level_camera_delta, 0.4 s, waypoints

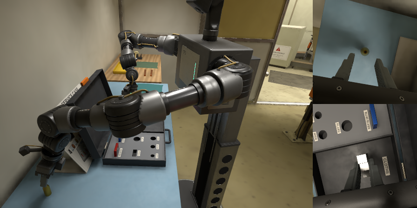R -126 564 955, 0 94 -34, -100 0 0, 18. L -392 601 499, -34 94 0, 1 0 100, 44. Base. Camera 697, 2 47 88, 100 -3 0

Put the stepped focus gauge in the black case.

R526499352500500500483 L500500500 B500500500
